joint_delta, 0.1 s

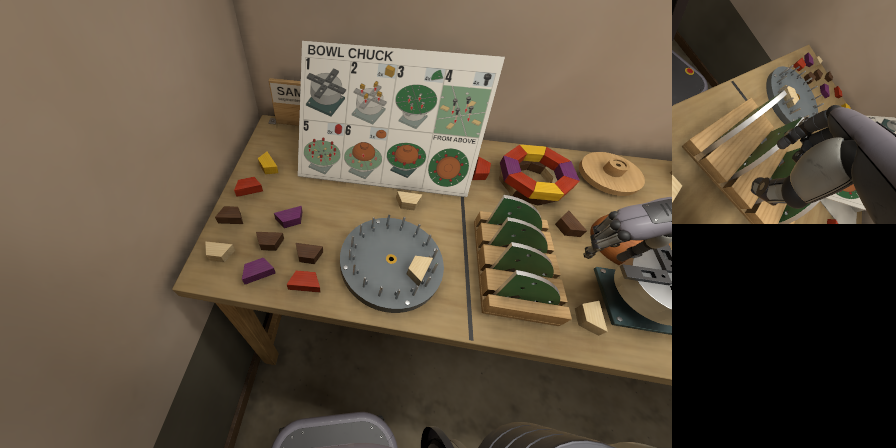R joints 101 99 86 81 -56 -100 -91, 331 -460 1005, 0 0 -100, 18 98 0, 24, tips 13 14 105, 13 65 105, 5 37 63, -8 34 56. Torso joints 779. Base. Head -6 54. Camera 122 -11 1442, 58 -6 -81, -10 -100 0

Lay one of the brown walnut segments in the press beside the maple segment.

R500499500499500500500499t500501500i500500500m500500499r500500500 B502501551 E500500
